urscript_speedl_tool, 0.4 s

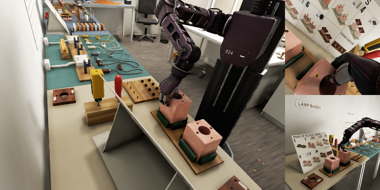R 156 402 545, 26 95 14, -85 30 -44, 15, tips 12 29 104, 19 56 105, 4 57 105, -8 36 47, -18 35 42. Base. Camera 519, 6 57 82, 99 -10 0

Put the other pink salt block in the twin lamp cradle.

speedl(in_tool([0.000, 0.017, 0.052, 0.00, 0.00, 0.00]), a=5)
rq_move(255)
set_thumb([0.000, 0.000, 0.000])
set_index([0.000, 0.000, 0.000])
set_middle([0.000, 0.000, 0.000])
set_ring([0.000, 0.000, 0.000])
set_little([0.000, 0.000, 0.000])
set_base([0.000, 0.000, 0.000])
